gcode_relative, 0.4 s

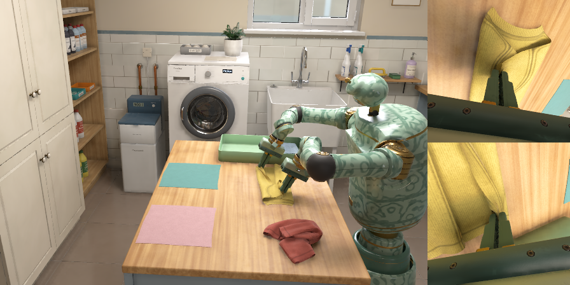R 539 -149 23, 42 3 -91, 90 4 43, 3. L 460 90 29, 43 1 -90, 90 4 43, 3. Base. Camera 662 1539 778, 5 -93 -36, -100 -6 1

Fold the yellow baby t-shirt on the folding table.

T1 G91 G1 X-7.6 Y-1.0 Z4.6 A0.0 B0.0 C0.0 S30.3
T2 G91 G1 X-2.9 Y0.7 Z4.4 A0.5 B0.1 C0.0 S30.4
